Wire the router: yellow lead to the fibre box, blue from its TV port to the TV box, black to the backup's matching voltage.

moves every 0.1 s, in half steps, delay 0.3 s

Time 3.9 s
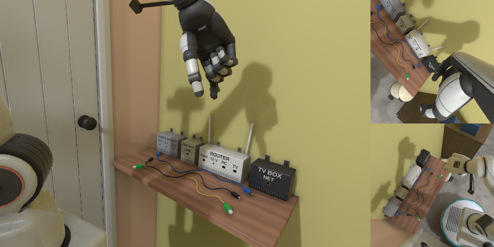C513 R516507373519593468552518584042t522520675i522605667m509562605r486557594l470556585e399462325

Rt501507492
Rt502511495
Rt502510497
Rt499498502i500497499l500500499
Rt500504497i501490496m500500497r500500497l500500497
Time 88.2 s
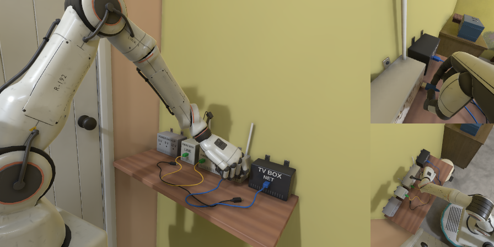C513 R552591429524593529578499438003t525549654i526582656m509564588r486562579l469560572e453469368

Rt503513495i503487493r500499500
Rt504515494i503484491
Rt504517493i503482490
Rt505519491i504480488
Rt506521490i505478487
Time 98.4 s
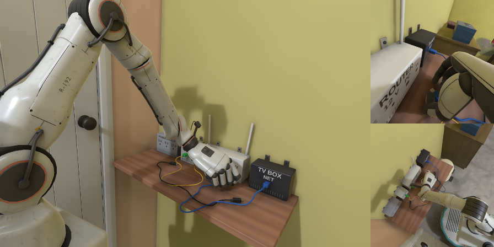C513 R544598427533592523576488436015t524541655i524592657m509562605r486557591l469556581e452471373

R491478493502502502500m500500501l501500502
R483472485505506505500
R473478474508512509500l500500501
R468484469508514509500
R471488473508514509500
R476492478505510507500
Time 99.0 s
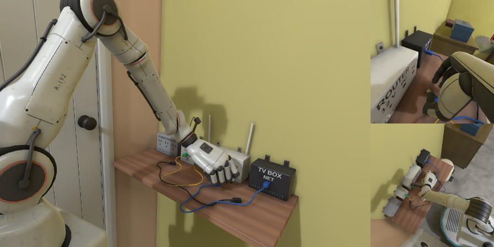C513 R541594425531592524574492434015t524541655i524592657m509562605r486557594l470555584e450469370

R481494483503508506500
R488498488
R495498495500502502500
hold
hold
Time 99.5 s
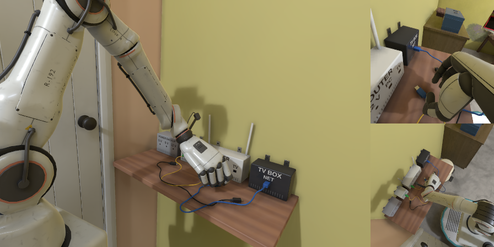C513 R535592419528592526567500426015t524541655i524592657m509562605r486557594l470555585e445465364

hold
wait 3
R503500504500510500500
R504502510500522500500
R505504515500530500500
R507504517500534500500
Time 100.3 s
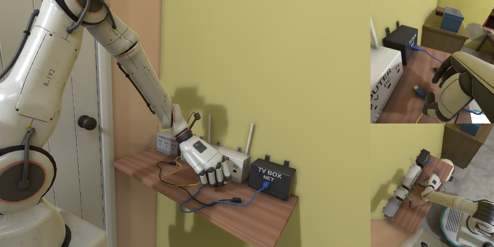C513 R534592419528592526567501426015t524541655i524592657m509562605r486557594l470555585e445465364

R507504517500536500500
R507506515500534500500
R504514511500526500500
R504522510500516500500
R503528506500508500500
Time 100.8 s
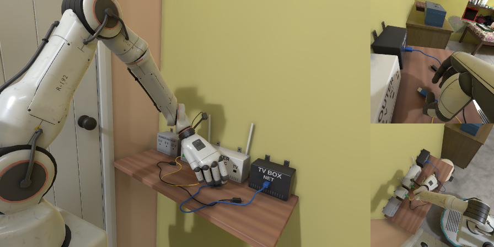C513 R536593423534592518544501410015t524541655i524592657m509562605r486557594l470555585e450470374

R502530500
R499524496
R497516496
R498508498
hold
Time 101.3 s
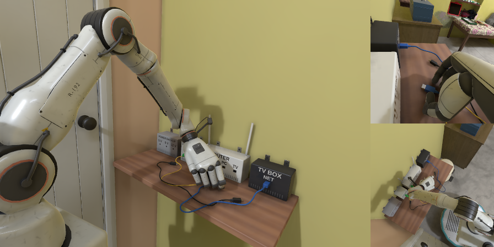C513 R537599425536592512530501405015t524541655i524592657m509562605r486557594l470555585e455477381

Rt500500501
R500506498
Rt500502501i500498501
R500504498t500504501i500496501
R500502498
Rt500503500i501495500
Rt500502500i501495500
Rt500502500i501495500
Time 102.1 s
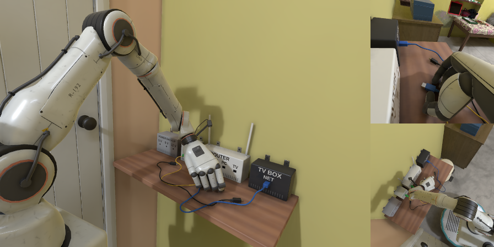C513 R537601425536592513531501405012t525543654i525590656m509562605r486557594l470555585e455477382

Rt499502500i500495500
Rt499503500i500495500
Rt499499500i499500500
Rt500507497i501493496m500500498r500500498l501500498
Rt502516492i503485491m500499495r500500496l501500496
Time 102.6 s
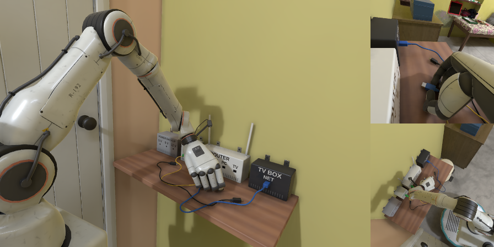C513 R537601425536592513531501405005t525547654i526583656m509562605r486557594l470555585e455477382

Rt502522490i504480488r500500496
Rm500500495r500500496l501501496
Rt502522490i504479488m500500495r500500496l501501496
Rr500500496
Rm500500496r500501496l500501497
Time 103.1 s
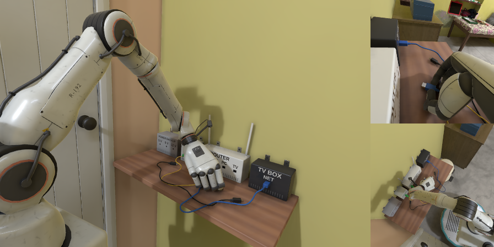C513 R537601425536592513531501405002t525548653i526581656m509561601r486557590l470556581e455477382

R498500498m500500496r499501496l500501497
R490484492
R481464483m500501496r499501496l500501497
R484452478500492500500t503519491i504480489
R494458477500484500500t504522489i505478487m500501497r500502498l500501498
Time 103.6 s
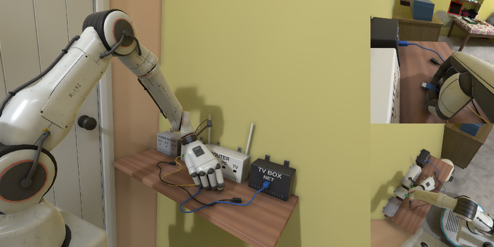C513 R537601425536592513531501405001t524549654i526582656m509561595r486558585l470557576e455477382

R504470479500474500500m500502498r500502499l500501499
R509480480500468500500r500502499
R511486482500466500500
R514488485500464500500
R514490485500468500500
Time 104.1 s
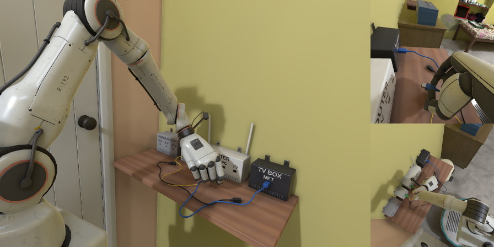C513 R535592420534592517542501409002t524549654i526581657m510563589r486560580l469559572e449469372

R512492486500472500500
R512492488500476498500
R512494490502480498500
R509496492502484500500
R505496495500488500500
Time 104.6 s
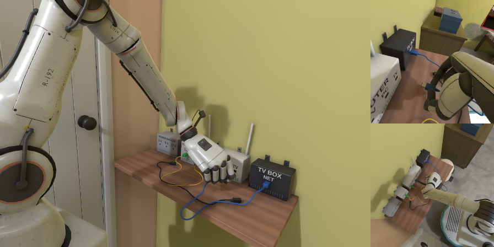C513 R538589417527593526568501426003t525549654i526581657m509564589r486560580l469559572e445464361

R504496497
Rt503521489i504479487r499501499
Rt503517492i504483490m500500499r499502498l500501499
Rt502512495i502487493m500501498r500502497l500501498
Rt502509496i499490494r500501498
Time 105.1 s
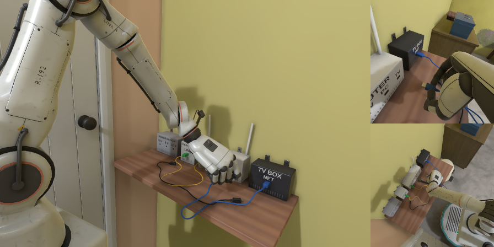C513 R540588415524593530577501436003t525549654i526581657m509564589r486560580l469559572e444463357

Rm499500500r500500499l501500500
Rm500499501r500500501l501499501
hold
hold
hold
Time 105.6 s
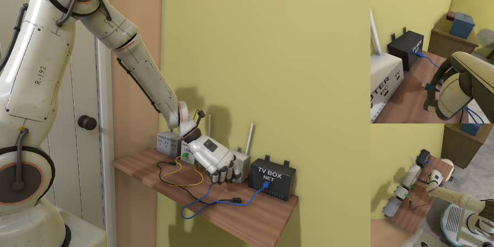C513 R541588415524592530577500436004t525548654i526581656m509565587r486562577l468560570e444463357

R512504512500498498500
R525510528500496498500
R530514535
R530510535500496498500t501511496m500500501l501500501
R525506530t501513494i502487493
R520502523t502516493i503485491
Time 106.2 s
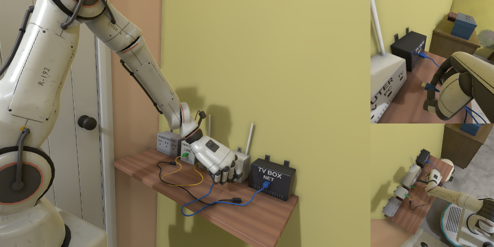C513 R542589417524592530577500437003t526548654i526581656m509564588r486562579l469560571e447464360

R515498518t502518492i504483490
R513498516t502514494i503486493m500500499
R510496512t501509497i500490495l500500499
R508498511
R508498511502500500500t501509496l501500500
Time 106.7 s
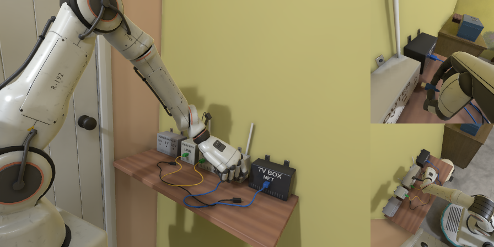C513 R550591426524592530579499439003t526548654i526581656m509564589r486562579l469560572e452468366

R508498509m500500501l501500501
R507498507
R505498507
hold
R500498502
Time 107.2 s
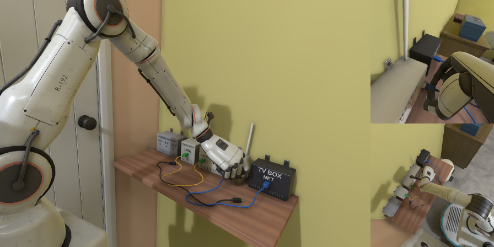C513 R553591430524592530579499438003t525548654i526581657m509564588r486562579l469560571e454469368

R500498500
Rt502511495i502489494
Rt502515494i503486492r500499500
R503498504t502517492i503484490
R505498507t503519491i504482489
R508498511t503521490i504480488
